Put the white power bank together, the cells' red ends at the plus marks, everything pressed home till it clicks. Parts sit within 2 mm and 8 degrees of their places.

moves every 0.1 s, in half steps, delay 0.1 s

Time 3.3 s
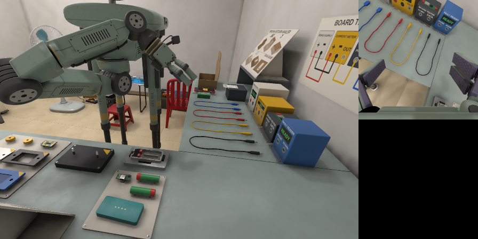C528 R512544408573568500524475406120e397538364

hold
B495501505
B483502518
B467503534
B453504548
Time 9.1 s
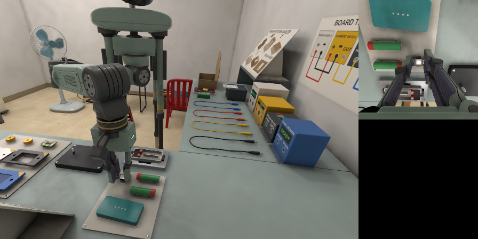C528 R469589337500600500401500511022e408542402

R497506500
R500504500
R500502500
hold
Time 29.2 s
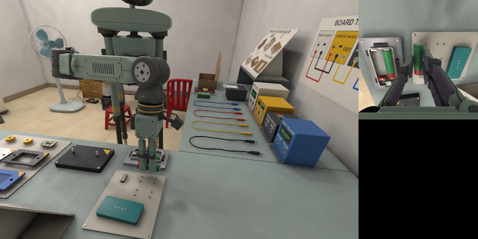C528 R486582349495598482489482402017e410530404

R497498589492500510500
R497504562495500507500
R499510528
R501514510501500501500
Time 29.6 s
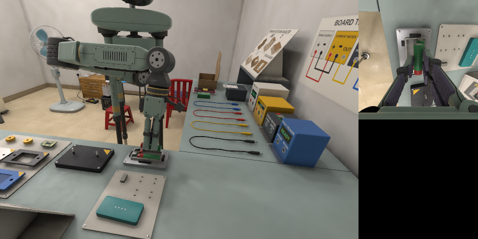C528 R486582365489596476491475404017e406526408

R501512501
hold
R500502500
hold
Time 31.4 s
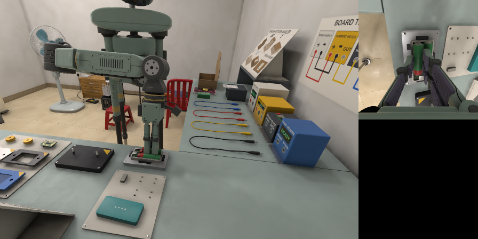C528 R486587366498597476488475404017e401531409

hold
hold
R500506500500498500510
R500506500500498500507
hold
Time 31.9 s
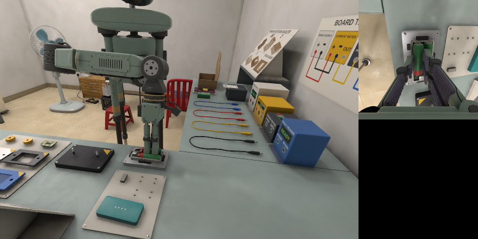C528 R486587366498597475489475404022e401531409

hold
R499494496506500500500
R499476496517500498500
R500470506527500497500
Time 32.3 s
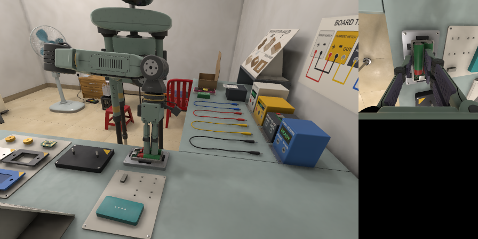C528 R486586366498598480489480403025e402531409

R502484523534500496500
R502504526530500497500
R502516514517500498500
R501520504
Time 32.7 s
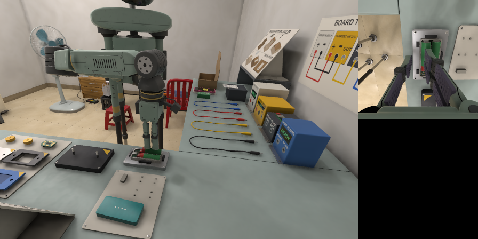C528 R486585369500600499488499401025e404533407

R500522500e496520496
R500526500e496520496
R500526500
R500530500
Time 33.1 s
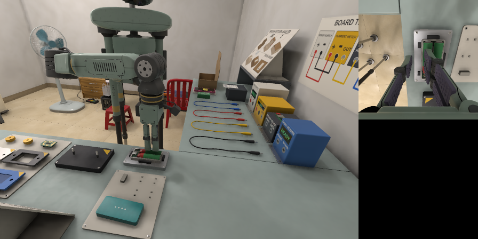C528 R486586370500600498488498401024e403535406

hold
hold
hold
hold
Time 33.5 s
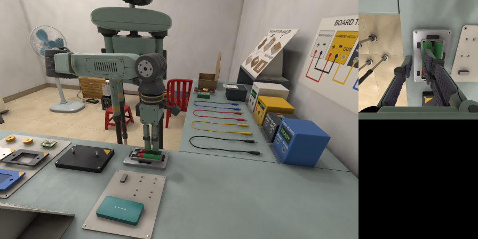C528 R486586369500600497488497401024e403535406

hold
hold
hold
hold
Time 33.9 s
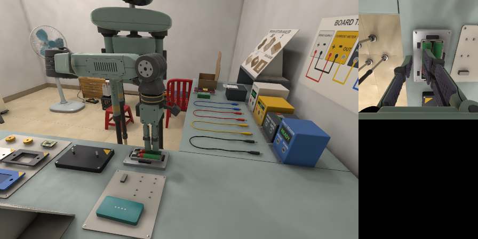C528 R486586369500600497488497401024e403535406

hold
hold
hold
R501514501506500500533
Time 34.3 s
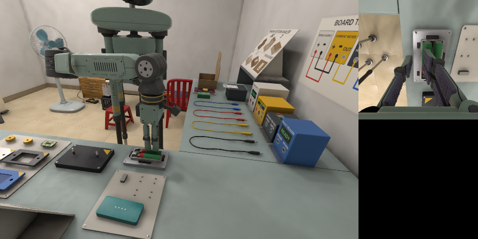C528 R486586369500600497488497401024e403535406

R499500499
R497484484504500496500
R492470464502502490500
R486474437499502484500
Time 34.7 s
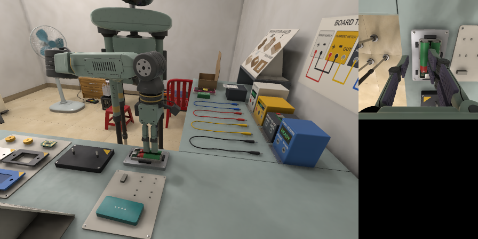C528 R485583366503600499488499401047e403534406

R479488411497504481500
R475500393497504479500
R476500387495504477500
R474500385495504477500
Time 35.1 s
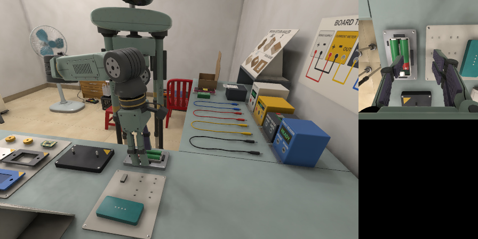C528 R481581346517598498485500401058e403540405

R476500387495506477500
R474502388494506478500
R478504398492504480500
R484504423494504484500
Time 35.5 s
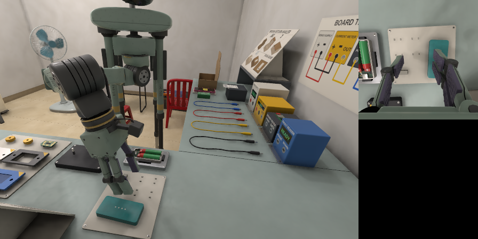C528 R475582323533594495482501402058e409546400

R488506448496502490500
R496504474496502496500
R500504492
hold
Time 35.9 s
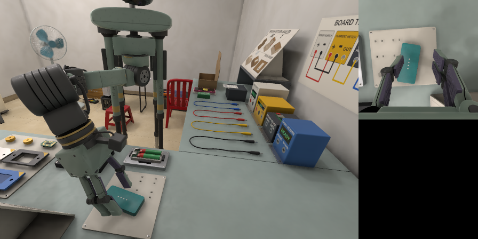C528 R474583316537593493481500402058e411548399

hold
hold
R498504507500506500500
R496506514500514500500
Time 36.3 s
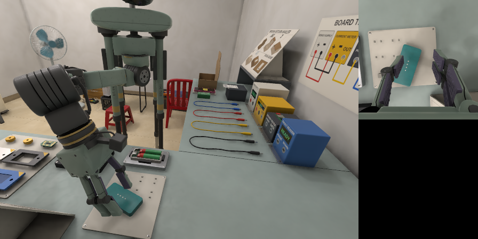C528 R474583317537593492479500402058e410548399

R495510521500522500500
R495512524500526500500
R495514524500528500500
R496514522500524500500
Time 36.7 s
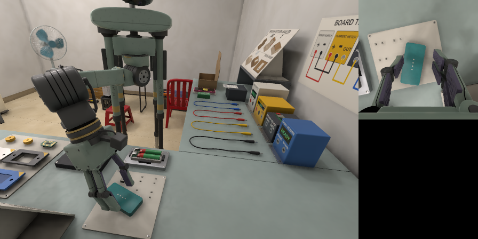C528 R473585321535593485462499407058e402548404

R498518515500514500500
R498522507500506500500
R499520501501502499500
R499514501
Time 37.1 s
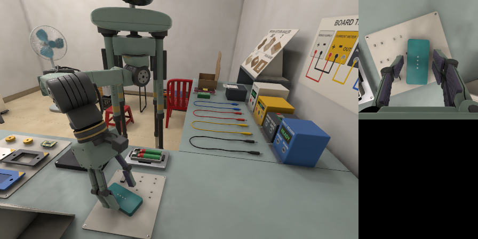C528 R472589324534593483456499410058e399550406

R500506500
R500504500
R500502500500500500480
R500502500
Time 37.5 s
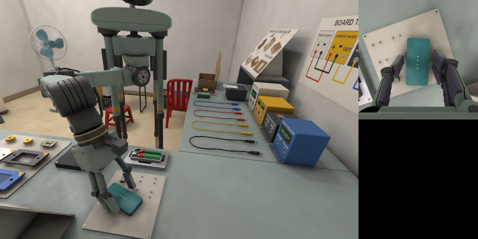C528 R472590324534593483456500410058e399551406

hold
hold
hold
hold
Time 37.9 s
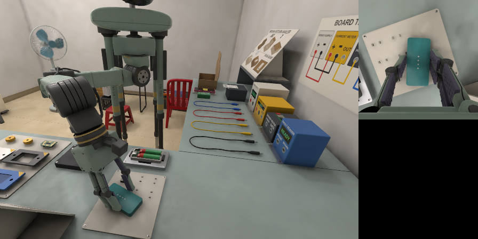C528 R472590324534593483456500410047e399551406

hold
hold
R500488503
R504472510500498500500
R508454536500490500500
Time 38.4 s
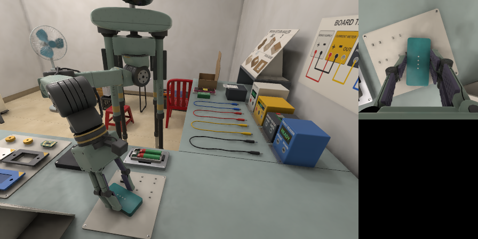C528 R472589324534593483456500410046e399549406

R515446564500484500500
R522456596500476500500
R528476617501470501500
R529492625501468501500
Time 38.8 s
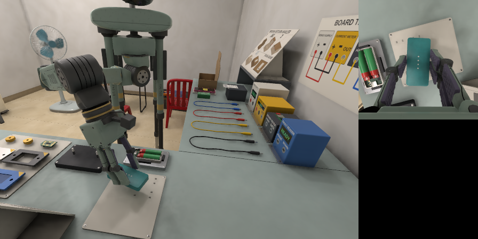C528 R476580339536592487468499405046e393546411

R528498617503470500500
R521502589503478500500
R514506554503486500500
R507512529501492499500
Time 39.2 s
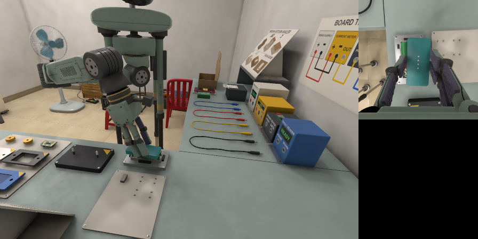C528 R481579360536593493485498401046e388547415

R502514511501496499500
R501510501
R501506499
hold
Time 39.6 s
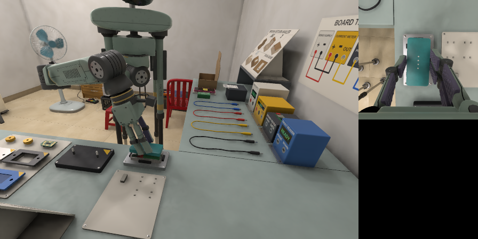C528 R482582363537593495488499401046e387549415

hold
hold
R500510500
R500518500
R500518500
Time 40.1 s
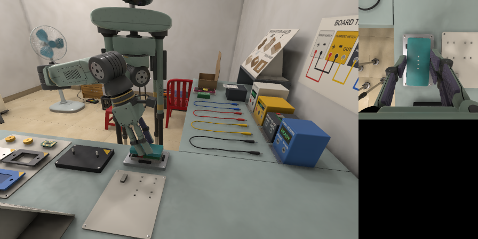C528 R482583363537593495488499401046e387550415

R500512500
R500510500
R500510500
hold
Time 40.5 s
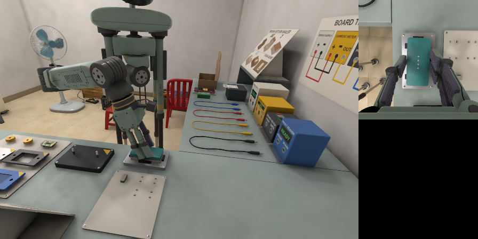C528 R482585362537593495488499401046e387551416

hold
R500512500
R500518500
R500522500
R500528500
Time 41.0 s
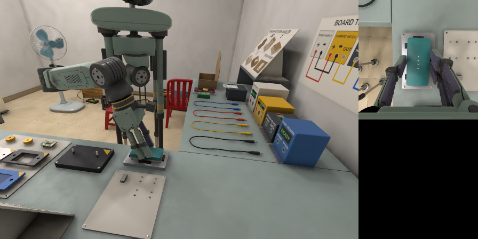C528 R482586363538592494488499401046e387551416

R500530500
R500530500503498503500
R500528500
R500526500
R500516500
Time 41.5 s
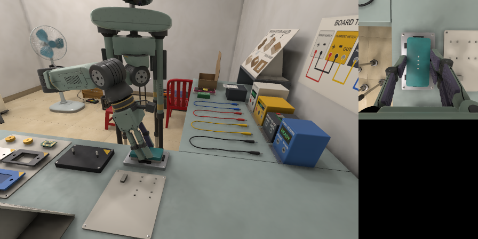C528 R482586363538592494488498401046e386552416

R500504500
R500502500
hold
hold
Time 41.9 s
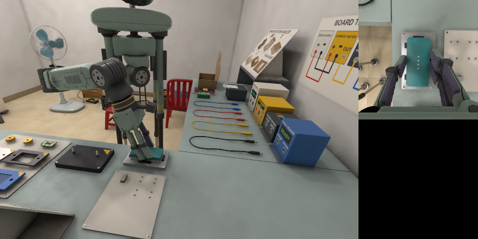C528 R482586362537593495488499401046e387551416

R500502500501500501510
R500502500501500501509
hold
hold
R499494501500502500500
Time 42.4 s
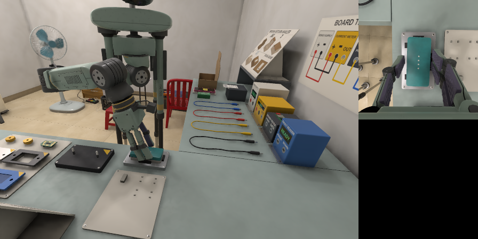C528 R482586362537593495488500401055e387551415

R498480504497502500500
R496462514486506499500
R494446529472512501500
R491436546457520504515e459454556
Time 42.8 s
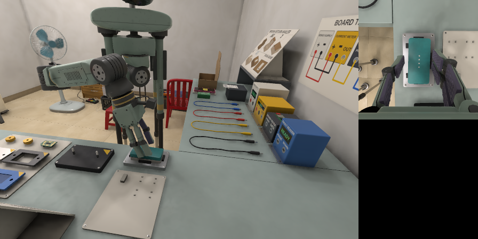C528 R481581364537592488485493401055e384546420

R490436558447522505500e456450567
R490444558444522507500e467442565
R490454558446522512500e482434554
R493470549454520512500
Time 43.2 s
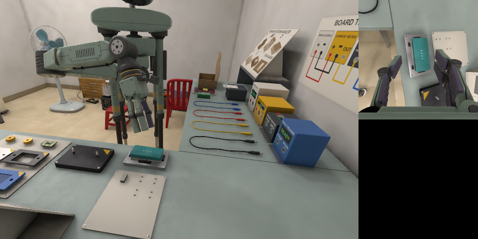C528 R479568376528582449471457415071e377534432

R496486534467514508500
R496498517484506503500
R498502507494502503500
hold
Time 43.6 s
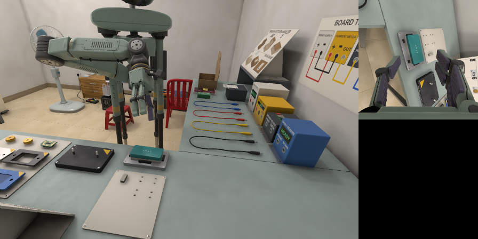C528 R478565382519570431467439428070e377528435

hold
hold
hold
R502510490511500501488
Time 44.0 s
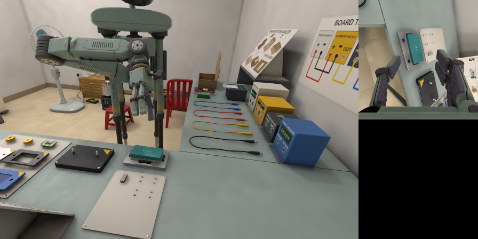C528 R478566382518570431468438428070e378528435

R504520478527498503500
R508536455549496509500
R510546440564492517500
R513554431573486523500e583508401
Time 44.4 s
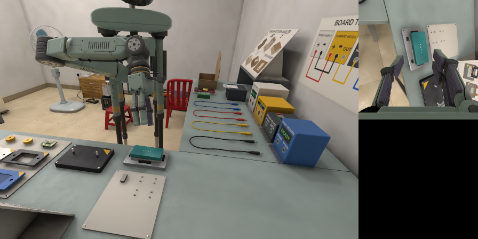C528 R480572374514589457473462412058e385528425

R513554434572482526500
R511544450557484524500
R507530469533488516500
R502526485514494509500
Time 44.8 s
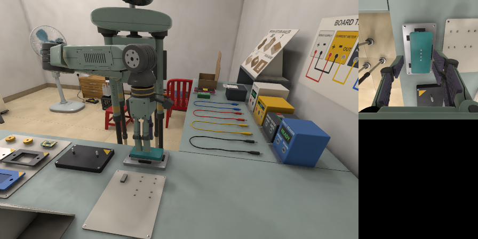C528 R482581363502600498487498401058e402531408

R499528493
R500528497
R500524500
R500518500500500500500
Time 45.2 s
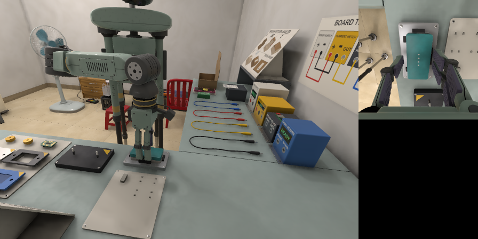C528 R482587363500600499488499401058e403533407

R500512500500500500482
hold
R500502500
hold
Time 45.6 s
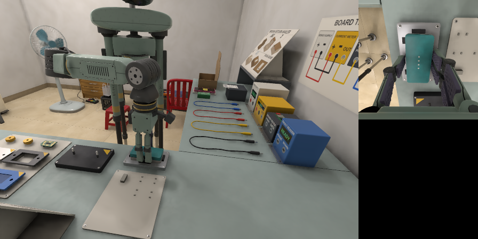C528 R482589363500600499488499401047e403534406

hold
hold
R500502500500500500492
hold
hold
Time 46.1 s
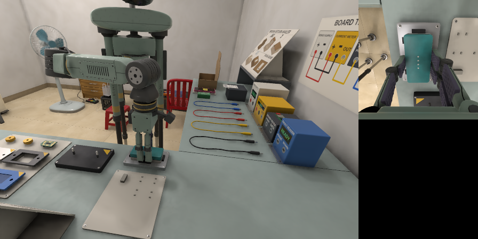C528 R482588363500600499488499401046e403534407

hold
hold
R500502500501500499510
R500502500501500499508
hold
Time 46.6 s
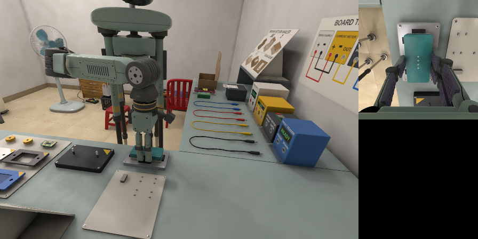C528 R482588363500600499488499401050e403534407

hold
R500488500
R500468500
R500462503
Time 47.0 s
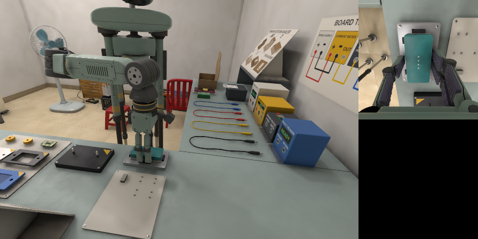C528 R482587362501600500488500401054e403533407

R501478504
R500496506501500501464
R501504507
R501508507
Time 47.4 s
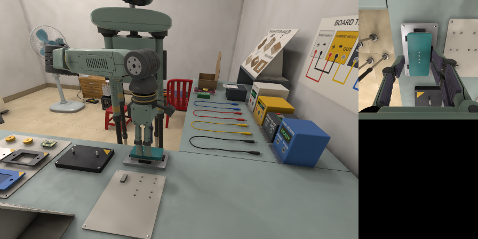C528 R482583363500600500488500401053e403531407

R501510504
R500510500
R500510500
R500510500
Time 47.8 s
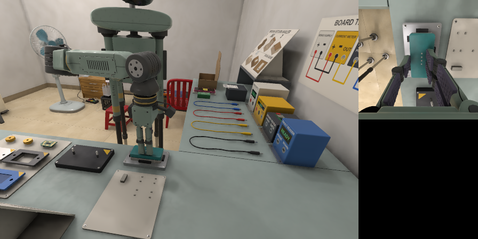C528 R482585364500600500488500401022e403532407

R501512501500500500500
R501514501500500500497
R501516501
R500520500503500500491
